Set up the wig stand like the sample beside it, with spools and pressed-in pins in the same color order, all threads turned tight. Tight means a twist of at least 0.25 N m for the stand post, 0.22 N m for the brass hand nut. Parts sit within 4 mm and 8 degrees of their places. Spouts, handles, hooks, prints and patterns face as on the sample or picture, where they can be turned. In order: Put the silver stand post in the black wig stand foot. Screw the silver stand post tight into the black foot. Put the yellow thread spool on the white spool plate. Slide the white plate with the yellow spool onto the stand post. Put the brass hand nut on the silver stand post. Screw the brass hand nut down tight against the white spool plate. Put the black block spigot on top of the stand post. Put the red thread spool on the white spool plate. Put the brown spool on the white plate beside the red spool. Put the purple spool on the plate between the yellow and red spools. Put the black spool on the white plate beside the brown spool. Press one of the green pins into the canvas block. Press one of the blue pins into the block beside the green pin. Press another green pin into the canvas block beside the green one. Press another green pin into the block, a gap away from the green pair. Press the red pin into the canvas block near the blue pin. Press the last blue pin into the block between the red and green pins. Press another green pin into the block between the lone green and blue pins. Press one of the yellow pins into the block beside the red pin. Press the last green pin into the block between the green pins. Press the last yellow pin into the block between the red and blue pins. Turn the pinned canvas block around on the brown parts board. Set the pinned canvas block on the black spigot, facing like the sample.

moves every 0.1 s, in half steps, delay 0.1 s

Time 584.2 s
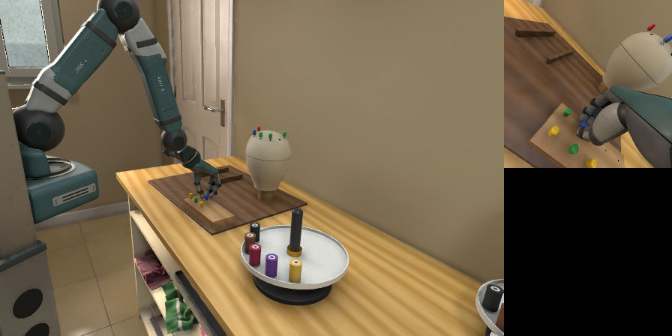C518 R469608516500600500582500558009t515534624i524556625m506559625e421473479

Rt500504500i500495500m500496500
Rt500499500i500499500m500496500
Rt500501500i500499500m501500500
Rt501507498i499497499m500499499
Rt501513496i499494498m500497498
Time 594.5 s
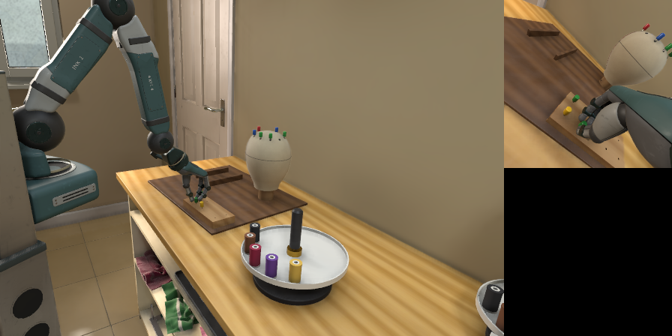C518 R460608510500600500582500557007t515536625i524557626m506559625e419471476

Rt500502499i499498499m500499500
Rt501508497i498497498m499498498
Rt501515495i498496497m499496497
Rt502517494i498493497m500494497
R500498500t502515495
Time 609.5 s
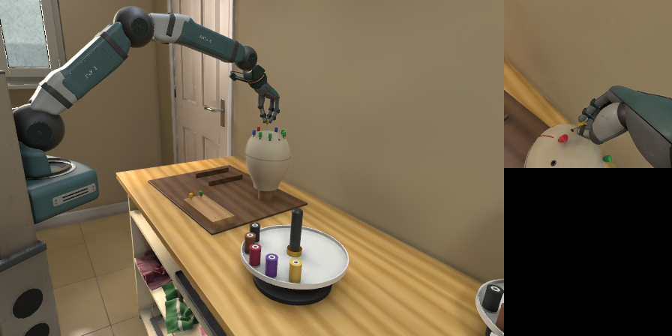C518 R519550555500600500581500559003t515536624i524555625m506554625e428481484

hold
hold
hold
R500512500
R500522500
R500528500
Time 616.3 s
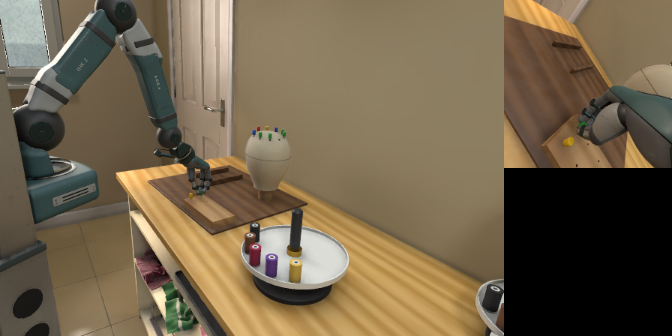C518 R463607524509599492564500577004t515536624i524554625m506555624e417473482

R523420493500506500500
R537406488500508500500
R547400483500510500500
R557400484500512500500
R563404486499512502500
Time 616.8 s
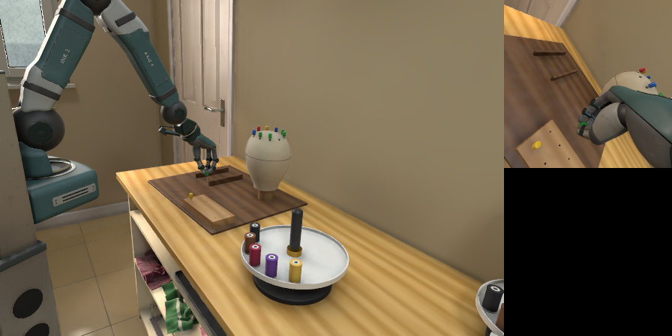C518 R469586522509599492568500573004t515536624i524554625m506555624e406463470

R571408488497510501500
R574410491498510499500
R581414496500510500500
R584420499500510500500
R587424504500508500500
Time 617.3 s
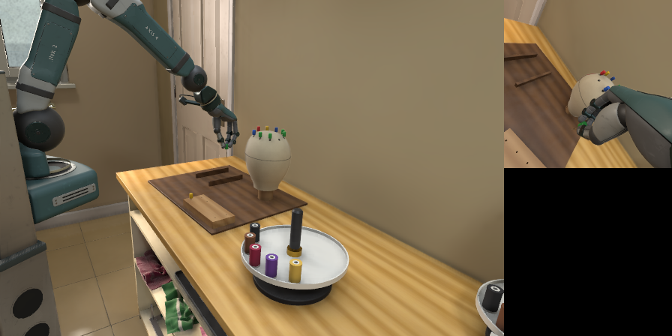C518 R487563520508599491575501566004t515536624i524554625m506555624e402460464

R589424504501508498500
R589424504501508498500
R590428507501506498500
R593444516500506500500
R595464523
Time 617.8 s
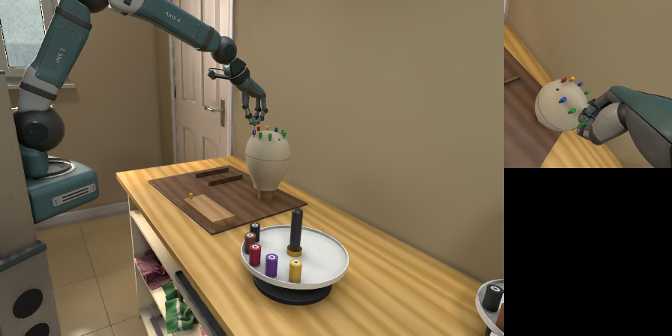C518 R509543521507599490579501561004t515536624i524554625m506555624e411464466

R581496529t501508498
R561524532t501510497i499495498m499495498
R535538523t501511496i498494498
R515536511t501512496m499494498
R504522501t501507498i499496499m500497499
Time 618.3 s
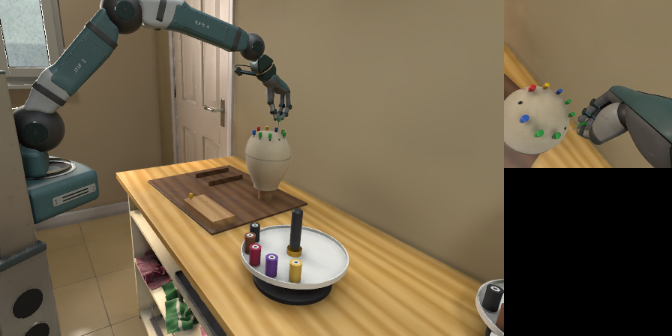C518 R527543528506599490580501559003t515536624i524554625m506555624e426474473

R498508499501500498500
Ri499495498
Rm500496498
R500500500
hold
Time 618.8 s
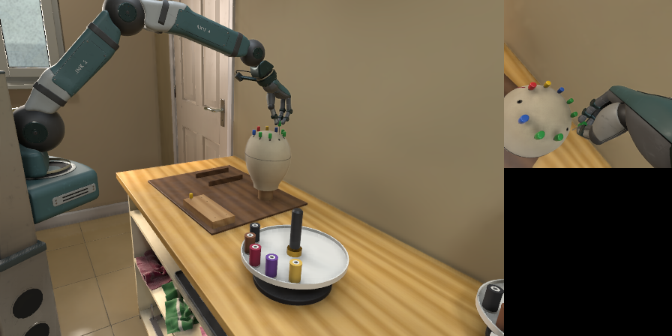C518 R528546528507599490580500560003t515536624i524554625m506555625e426475473

hold
R500502500
R501506503
R501510504
R501512504
R501512504
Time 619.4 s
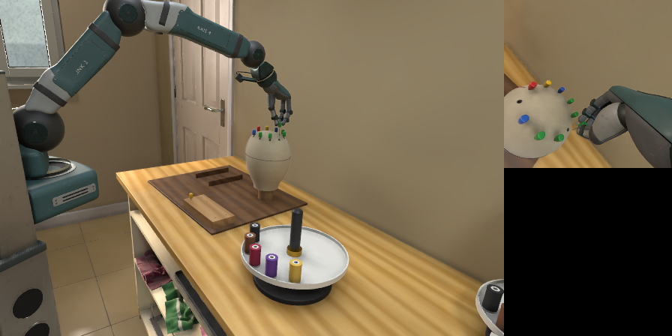C518 R528547529507599490580500560003t515536624i524554625m506555625e427475474

R501512503500498500500
R501512503
R500512500500500500500
R500512500
R501510498
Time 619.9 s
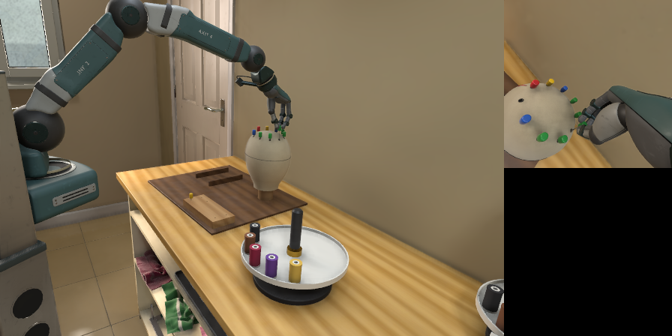C518 R528550529507599490580500560003t515536624i524554625m506555625e428476474

R500506500
hold
hold
R500502500
R501512498
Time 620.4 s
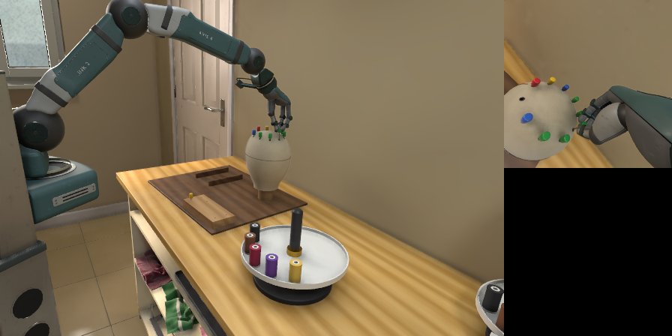C518 R528552529507599490580500560003t515536624i524554625m506555625e428476475

R501522496
R501528496
R501526496
R501516498
Rt500508497
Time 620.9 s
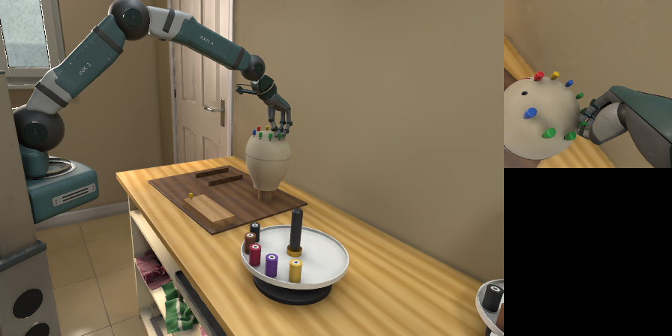C518 R529556529507599490580500560003t515536624i524553625m506554624e429477475

Rt501510497m500496498
Rt501511496i499495498m500495497
Rt501509497i499496498m500496498
R500506500t500503499i500499499m500499499
R500504500t500499500i500501500m500501500
Rt500497500i500503500m500503500
R500500500t500495500i500505500m500505500
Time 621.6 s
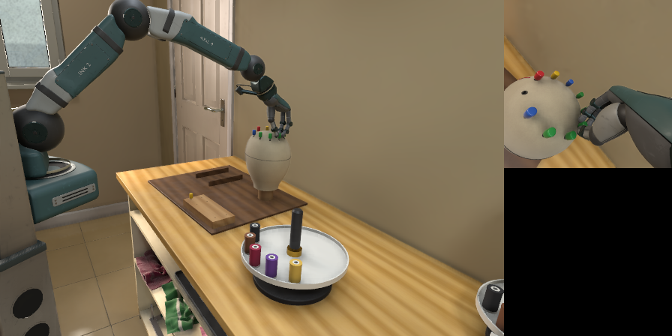C518 R528556529507599490580500560004t515535624i524554624m506555624e429477475

R498482499t500491500i500512500m500511501
R493460496t500493501i501513501
R478444485t500497501i500508501m500506501
R458440474500502500500i500502501
R435454467502502501500
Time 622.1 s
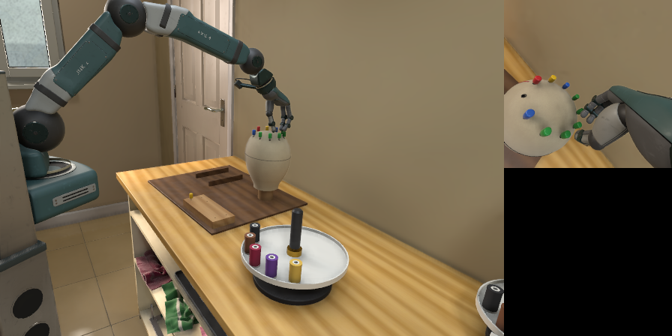C518 R527550527507599490580500560025t515527624i524567625m506566625e426474473

R416478466
R406510471501500503500i500499500
R405534477503500503500
R407550482
R409554484503500505500
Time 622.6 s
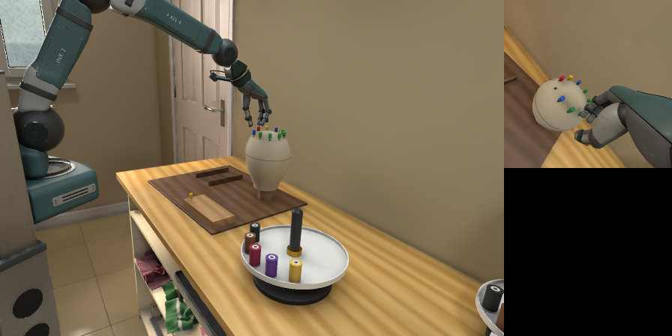C518 R506547520507599492581499559024t515527625i524566625m506566625e409463465

R410554487503500505500
R412556487503498503500
R413560490503498503500
R414566492503498505500
R420572496503498505500
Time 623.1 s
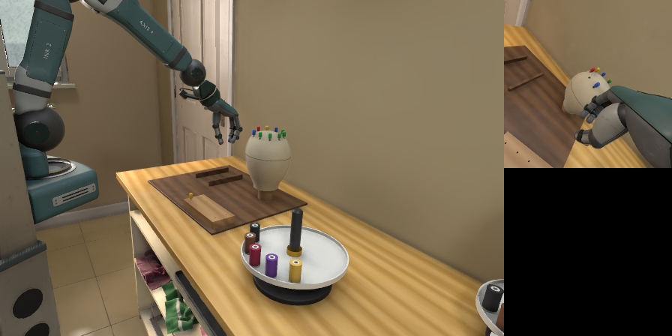C518 R483562516505600495580499560023t515527625i524566625m506566625e398459461

R425576498503496503500
R430580502503496503500
R434584505503496503500
R439586506503496503500
R447584509503496503500
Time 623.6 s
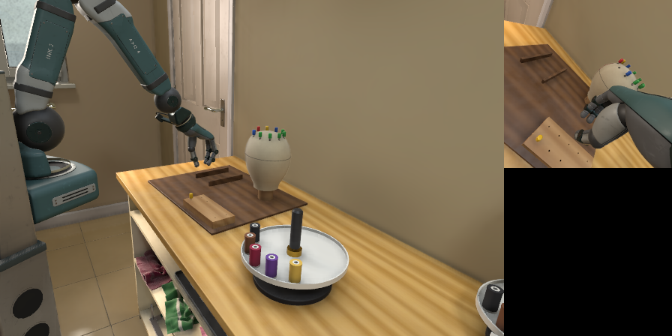C518 R464582516502600498578500562023t515528625i524566625m506566625e399459464

R456574507501496503500
R467564506501496503500
R480552502
R491538501
R496520501
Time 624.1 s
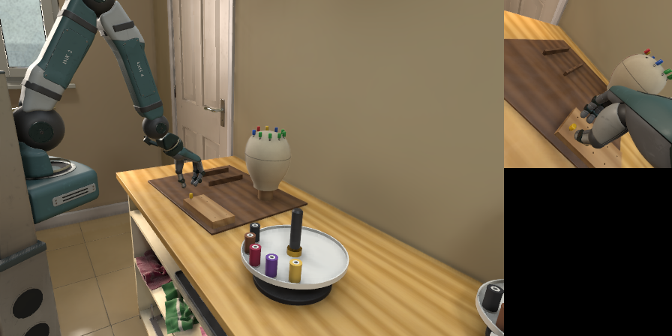C518 R454600517500600500576500565023t515528625i524566625m506566625e409466474

R497508501
hold
hold
hold
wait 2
R506510506t500506500i500495500m500496500
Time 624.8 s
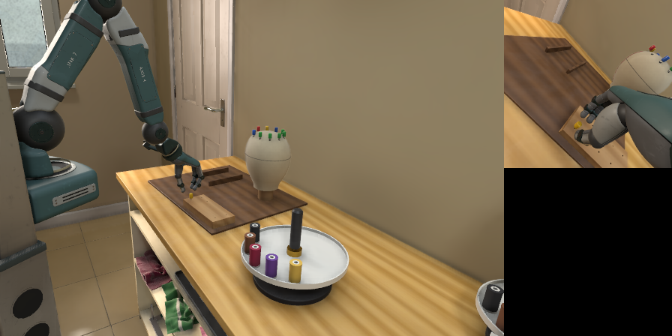C518 R453603517500600500576500565023t515528625i524566625m506566625e411467476

R510522509
R508528509t500506500i500494500m500495500
R503526503t500505500i500494500m500495500
R502516501t500505500i500494500m500495500
Rt500505500i500494500m500495500
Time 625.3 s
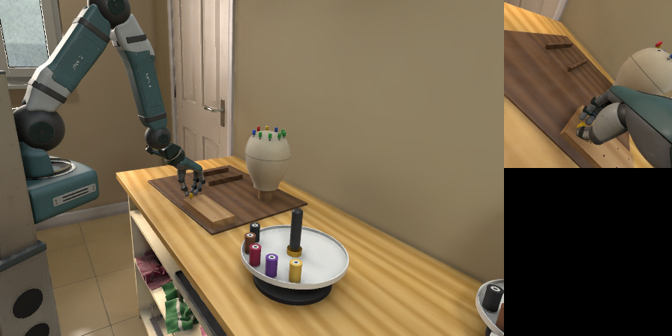C518 R455608518500600500576500565011t515534625i524559626m506561625e416471480

R500500500t500505500i500494500m500495500
Rt500502499i499498499m500499500
Rt501508497i499497498m500498498
Rt501513495i498496497m500496497
Rt502516494i498494497m500494496
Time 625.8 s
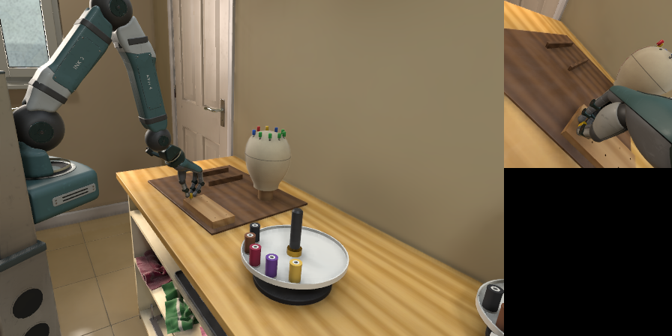C518 R455608518500600500576500565004t515537625i524555626m506557625e416471481

Rt501514495i498493498
R500496500
R502482501
R504464501
R511442505
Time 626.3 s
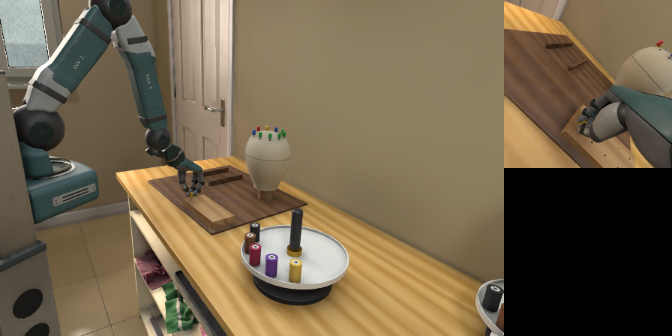C518 R455607518500600500576500565002t515539624i524555626m507557625e415470480

R521426513
R536414519500502500500
R545408524
R552406529500502500500
R555408532500502500500
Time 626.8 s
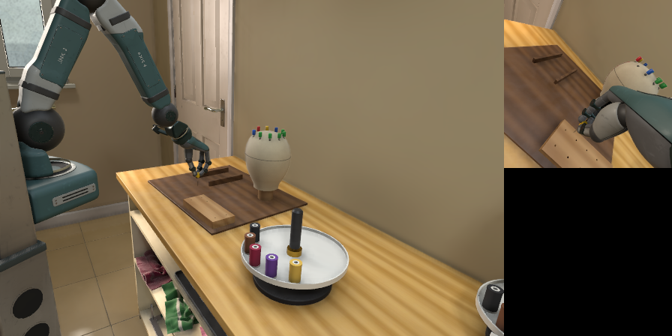C518 R462588522500600500577500564002t515539624i524554626m507557625e404462470

R557410532500504500500
R558410530
R556410530500502500500
R556410530500502500500
R555410532
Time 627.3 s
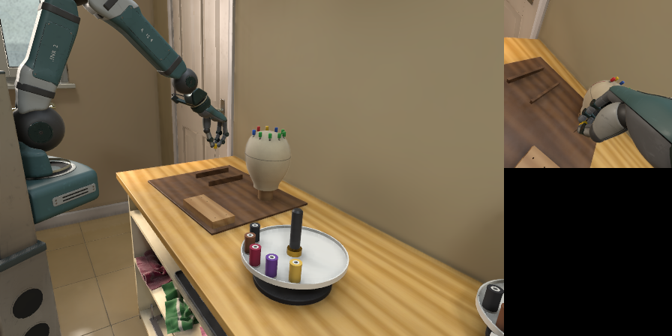C518 R476565530500600500578500562002t515539624i524554626m507557625e400460465

R555412532500502500500
R559414533
R565422535501502498500
R574444540501502498500
R579472543500504500500
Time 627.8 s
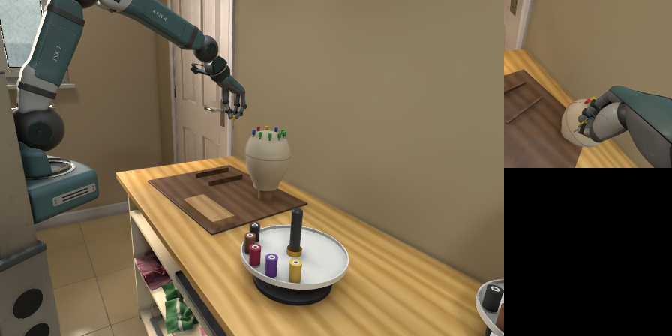C518 R491542539500600499579500561002t515539624i524554626m507557625e403461468

R572506539
R556528530
R532536518
R514534509
R504522501
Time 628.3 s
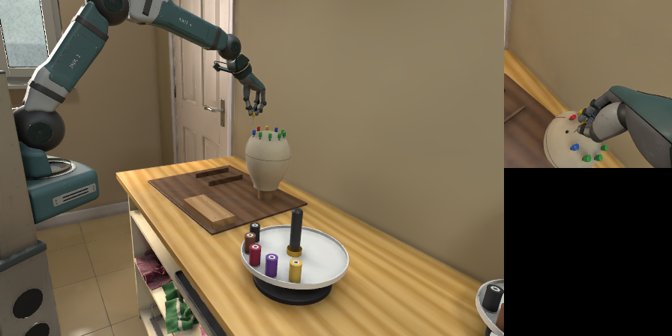C518 R506543547499600499580501559002t515539624i524554626m507557625e416470476

hold
hold
hold
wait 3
R499502502
R499506504
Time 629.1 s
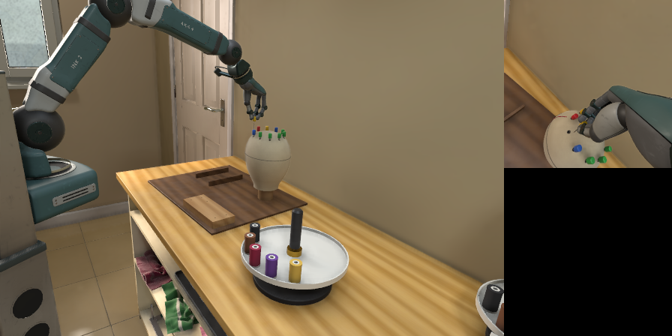C518 R507546547500600499580500559002t515539624i524554626m507557625e417470477

R498510506
R498512506
R499512504
R499510504
R499510502
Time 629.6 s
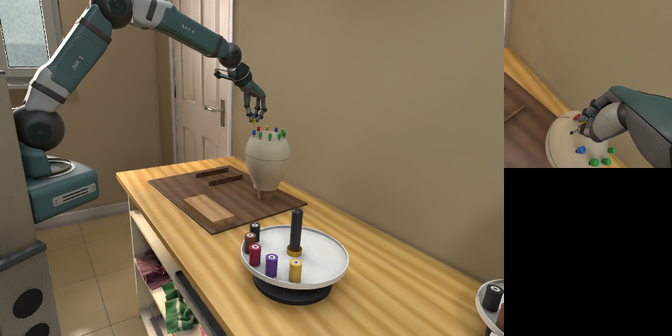C518 R507548548500600500580501560002t515539624i524554626m507557625e418471478

R500512500
R499512497500500500500
R499510497t500512496m499493498
hold
hold
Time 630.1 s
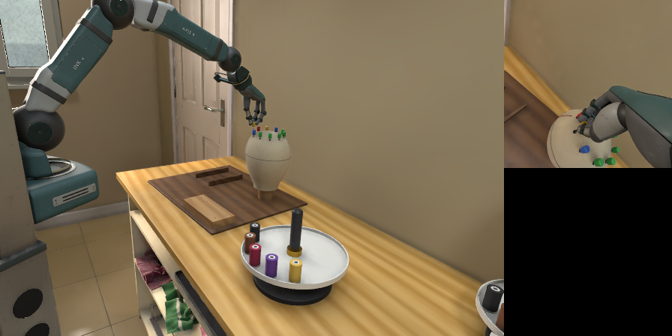C518 R506551548500600500580500560002t515539624i524554626m507557625e418471478

hold
R501508498
R499516496
R500520494
R499518496
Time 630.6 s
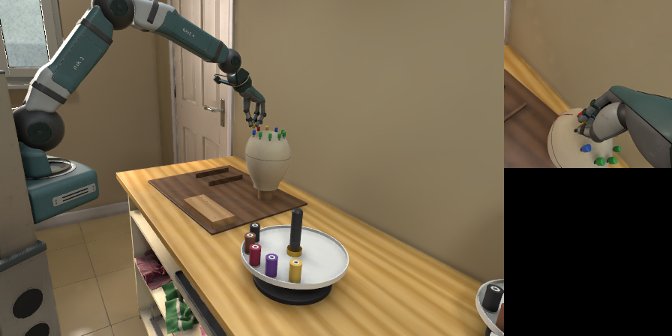C518 R506553548500600500580500560002t515538624i524554625m506557625e418472478

R499518496
R499518497500500500500
hold
hold
hold
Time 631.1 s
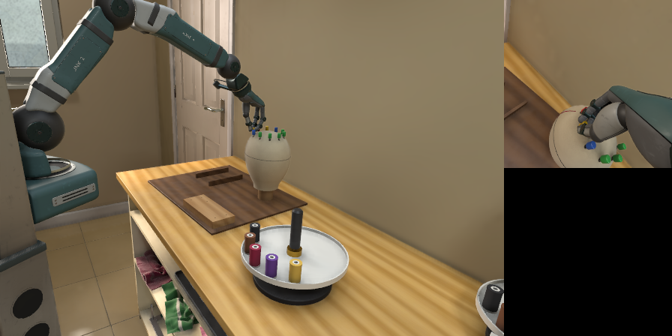C518 R506556547500600500580500559002t515538624i523554625m506557625e419472478

Rt500510497i499496498m500496498
R500506500t500503499i500499499m500499499
R500504500t500499500i500501500m500501500
R500500500t500497500i500503500m500503500
R501482498502502501500t500495500i500505500m500505500
R504462495504506501500t500483500i500516500m500518500
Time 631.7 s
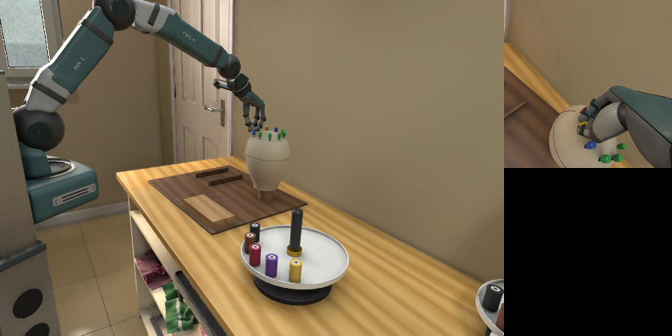C518 R506556547500600500580500559005t515536624i524555625m506558625e419472478

R510450486508514502500t500473500i500531499m500525500
R515454479513522504500t500466500i499531501m500533501
R518460474517528505500t500473500i500528500m500525500
R520464470519530506500
R522466471519530506500
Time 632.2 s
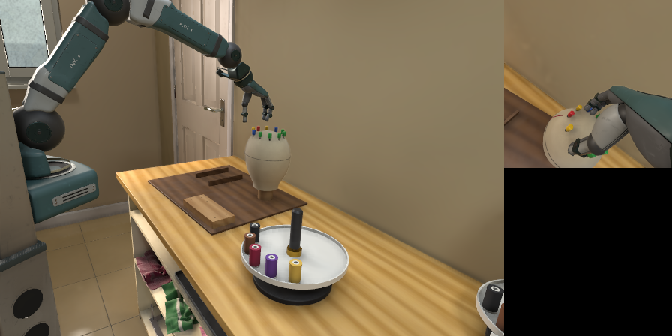C518 R509546544498600509588498547075t515502625i523591626m506593626e416469475

R522472469520530504500
R522482469522530505500
R520494470522530505500
R520510470521530506500
R522520471522530505500
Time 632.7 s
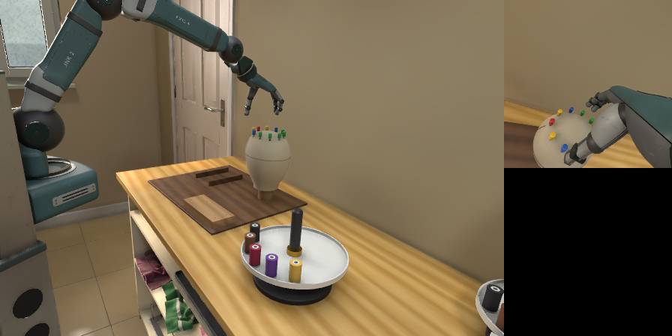C518 R514540537498596527598496521088t515495625i524598626m506598625e415467470

R522526469522528505500
R520528470520528504500
R517526474518524503500
R513526477516520503500
R512526483512514502500
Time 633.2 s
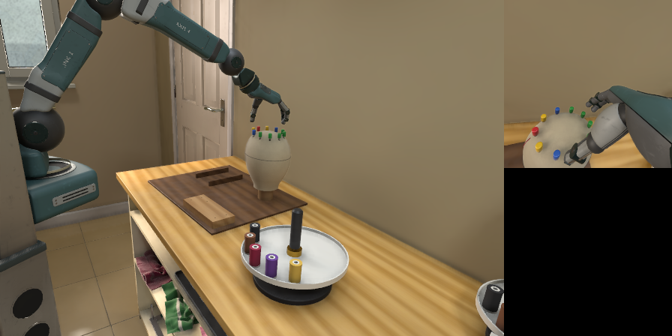C518 R519546531503590544600499495088t515495625i524598626m506598625e416467468

R507526490508510500500
R504516495
hold
R501500498
hold
